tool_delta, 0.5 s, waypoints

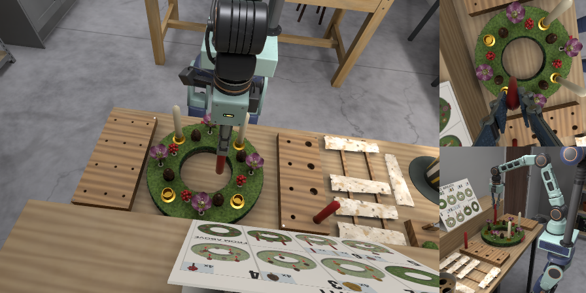R 43 479 328, 0 100 0, 8 0 100, 21. Base. Camera 716, 6 83 55, 100 -7 0

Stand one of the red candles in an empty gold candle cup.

R629454529501501499494
